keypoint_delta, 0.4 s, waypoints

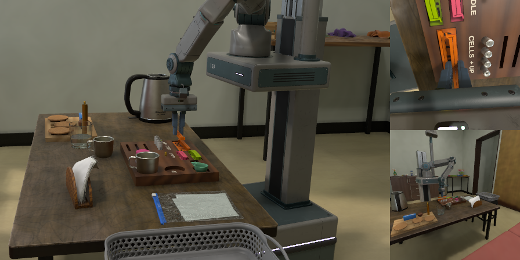R -40 432 1614, 0 100 -1, -97 0 -26, 10. Base. Camera 512, 1 26 97, 100 -4 0

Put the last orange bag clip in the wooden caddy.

R500512501496500499505500501 B500500500
